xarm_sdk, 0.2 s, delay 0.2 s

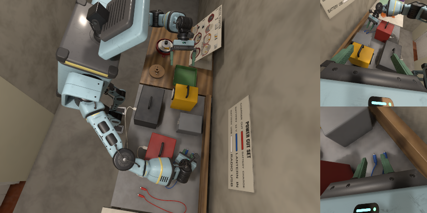R 616 -425 864, 30 58 -75, 89 -45 0, 40. L 507 21 1146, 10 -84 -53, -99 -10 -3, 110. Base. Camera 338 -571 1912, 8 38 -92, 99 7 11
right.set_servo_cartesian([616.3, -425.1, 863.7, 179.7, -41.1, 63.3])
right.set_gripper_position(307)
left.set_servo_cartesian([506.8, 21.0, 1146.0, -176.8, -57.7, -87.1])
left.set_gripper_position(850)
base.move(0.0, 0.0, 0.0)

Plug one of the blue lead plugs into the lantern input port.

right.set_servo_cartesian([616.3, -425.4, 863.7, 179.6, -41.0, 63.2])
left.set_servo_cartesian([552.3, -47.6, 1083.7, -178.1, -45.8, -92.8])
base.move(0.0, 0.1, 0.0)
